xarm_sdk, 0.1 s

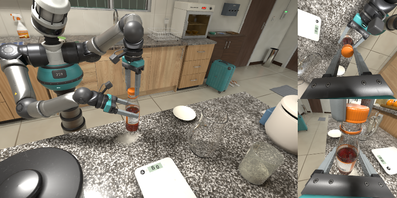R 441 294 141, 24 89 -39, 97 -26 0, 64. L 439 281 252, 1 0 -100, -91 -42 -1, 39. Camera 966 82 599, -73 39 -57, 42 90 8
right.set_servo_cartesian([441.5, 294.2, 141.3, 179.8, -67.1, 75.3])
right.set_gripper_position(677)
left.set_servo_cartesian([438.6, 280.7, 251.8, -179.6, 0.1, -65.2])
left.set_gripper_position(419)

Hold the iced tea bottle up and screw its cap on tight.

right.set_servo_cartesian([441.3, 293.9, 142.2, 179.7, -67.1, 75.4])
right.set_gripper_position(616)
left.set_servo_cartesian([438.6, 280.7, 248.9, -179.7, 0.1, -65.3])
left.set_gripper_position(349)
